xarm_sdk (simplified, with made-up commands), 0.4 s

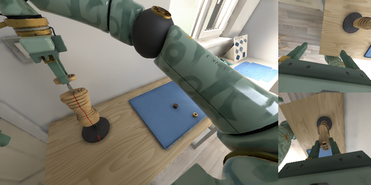R 538 56 354, 0 0 -100, 100 9 0, 33. L 414 256 298, 0 0 -100, 0 -100 0, 110. Base. Head -28 42. Camera 193 -39 519, 66 -35 -67, -47 -88 0
right.set_servo_cartesian([538.4, 56.0, 354.3, 179.9, 0.2, 94.9])
right.set_gripper_position(251)
left.set_servo_cartesian([413.7, 256.3, 297.9, 180.0, 0.0, 0.1])
left.set_gripper_position(850)
base.move(0.0, 0.0, 0.0)
head.move(-28.1, 41.9)

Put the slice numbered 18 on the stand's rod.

right.set_servo_cartesian([538.8, 58.1, 316.0, 180.0, 0.2, 94.9])
right.set_gripper_position(236)
left.set_servo_cartesian([413.9, 255.8, 297.9, 180.0, 0.0, 0.1])
base.move(0.0, -0.1, 0.0)
